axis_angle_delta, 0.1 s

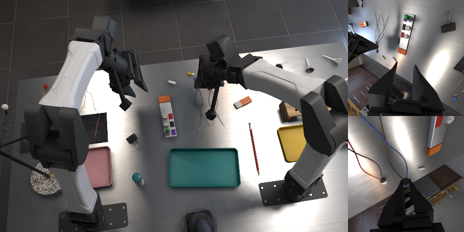R 423 -69 904, 49 35 -80, -3 92 38, 16. L 390 121 975, 4 -46 -89, -5 89 -46, 41. Camera -23 73 1751, 38 -5 -92, -14 -99 0

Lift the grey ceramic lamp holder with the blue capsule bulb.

right position: -0.2 0.0 1.1; rotation: 1.00 -0.03 -0.04 7.6; gripper: 1.3
left position: 1.7 -4.2 -0.2; rotation: -0.99 -0.02 0.13 6.5; gripper: 3.7
